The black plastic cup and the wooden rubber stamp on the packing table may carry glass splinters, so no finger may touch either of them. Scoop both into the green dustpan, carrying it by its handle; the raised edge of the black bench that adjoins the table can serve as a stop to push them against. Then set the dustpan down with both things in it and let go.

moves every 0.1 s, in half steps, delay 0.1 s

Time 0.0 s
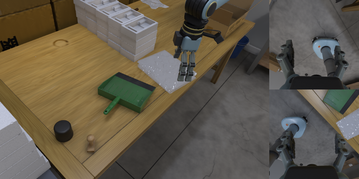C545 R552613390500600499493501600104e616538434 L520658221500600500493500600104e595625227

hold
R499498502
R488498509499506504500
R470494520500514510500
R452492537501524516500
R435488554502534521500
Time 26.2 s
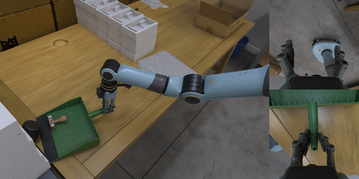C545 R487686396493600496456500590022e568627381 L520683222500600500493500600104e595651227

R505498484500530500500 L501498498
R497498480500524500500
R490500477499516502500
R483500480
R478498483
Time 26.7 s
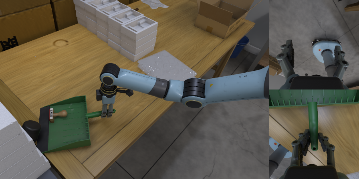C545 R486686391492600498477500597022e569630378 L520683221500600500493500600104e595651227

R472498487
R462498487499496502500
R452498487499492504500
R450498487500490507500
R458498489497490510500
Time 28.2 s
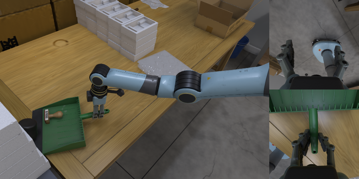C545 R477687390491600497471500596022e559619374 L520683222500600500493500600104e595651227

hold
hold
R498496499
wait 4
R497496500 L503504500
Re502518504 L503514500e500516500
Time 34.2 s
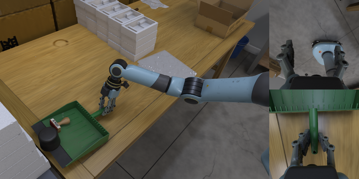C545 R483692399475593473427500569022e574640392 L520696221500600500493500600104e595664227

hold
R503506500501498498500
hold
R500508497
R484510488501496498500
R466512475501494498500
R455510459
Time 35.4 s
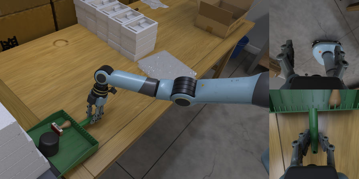C545 R471693386477593473424500565022e560631381 L520696221500600500493500600104e595664227

hold
R510506510
R519504522
R534500538505500496500
R543496549510500493500
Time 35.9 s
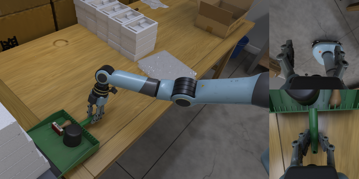C545 R473693389477593473424500565022e561632381 L520696221500600500493500600104e595664227

R548492553513500490500
R548490556514500488500
R541488545515500486500
R529486534515500486500
R517488518513500490500
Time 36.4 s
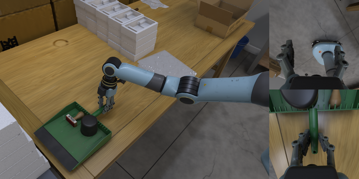C545 R484690402487598484424500565022e568636388 L520695222500600500493500600104e595664227

R507490508508500493500
R503494502
hold
hold
hold
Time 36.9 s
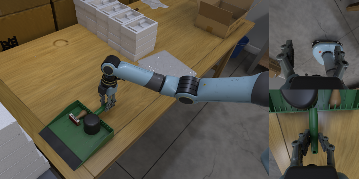C545 R486688403492599490424500565022e567635387 L520696222500600500493500600104e595664227

R500498500500500500540
R500498500500500500540
R501498498500500500540
R501498498500500500536
hold
hold
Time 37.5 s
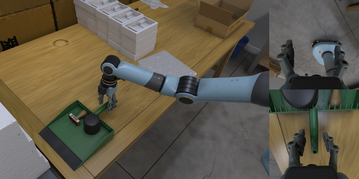C545 R485688403492599490424500564058e567635387 L520696221500600500493500600104e595664227

R500496500
R500480500
R500458500
R500434500
R500420500
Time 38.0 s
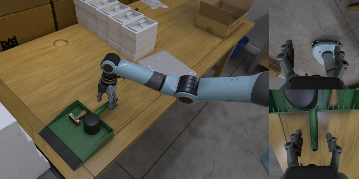C545 R485684403492599490424500565068e566635388 L520696221500600500493500600104e595664227

R500416500
R502420501
R500434500
R501454498
R501476498
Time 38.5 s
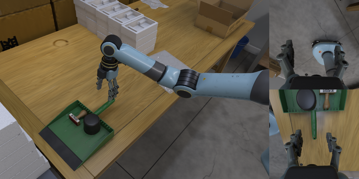C545 R485664403491599490424500564068e564629390 L520696221500600500493500600104e595664227

hold
R500498500
hold
hold
hold
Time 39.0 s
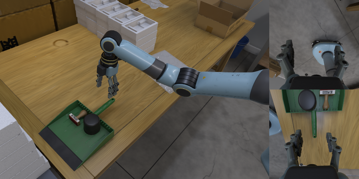C545 R485661403492599490424500564068e563628390 L520696222500600500493500600104e595664227

hold
hold
hold
hold
hold
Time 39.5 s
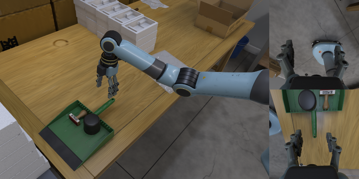C545 R485661403492599490424500564068e563628390 L520696221500600500493500600104e595664227

done
